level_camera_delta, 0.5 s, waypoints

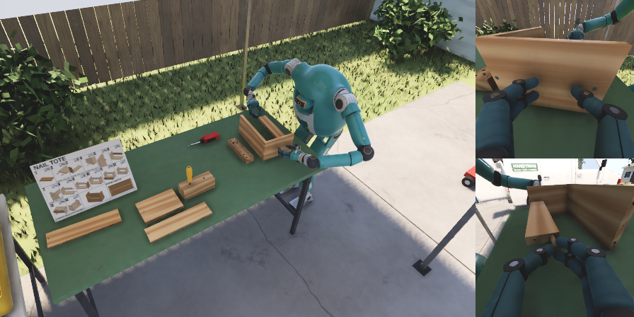R 204 1292 1828, 28 24 -93, -96 -1 -29, 0, tips 0 -8 145, 12 9 147, -12 4 145. L 350 1284 1482, -59 25 77, 80 4 60, 50, tips 0 34 145, 12 -33 146, -12 -33 146. Base. Camera 1359, 3 68 73, 100 -5 0

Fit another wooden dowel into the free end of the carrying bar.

R500500500501501500507t500495500i500505500m500506500 L500500500500500500501t500501500i500499500m500500500 B500500500
